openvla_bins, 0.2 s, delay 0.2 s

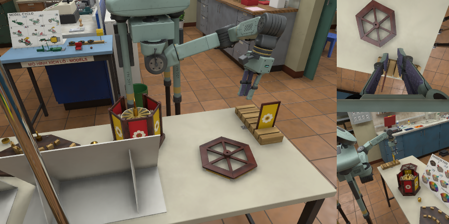R 294 -71 895, -17 87 46, -40 -49 78, 22. Base. Camera 644, -3 -84 -54

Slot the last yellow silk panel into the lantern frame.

155 128 132 130 142 135 47 128 128 128
